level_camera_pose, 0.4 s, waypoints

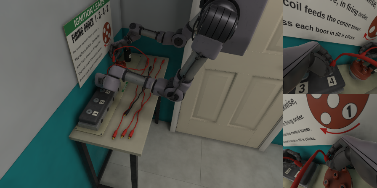R -179 696 1116, -20 61 -77, -97 0 25, 8, tips 12 34 124, 21 57 125, 5 56 125, -12 43 55, -28 40 50. L -205 724 936, 20 59 78, 97 2 -26, 9, tips 13 -33 124, 21 -59 125, 5 -57 125, -12 -43 55, -28 -40 51. Base. Camera 1647, 0 68 74, 100 -1 0
R455674529480561423403500525008t500500500i500500500m500500500r500500500l500500500 L449681484520559578597502474009t500500500i500500500m500500500r500500500l500500500 B500500500

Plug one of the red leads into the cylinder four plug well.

R455674529480562424403499525000t506524491i499483493m500491496l500499501 L449681484520559578597502474000t504481493i499511496m500510495r500501501l500501501
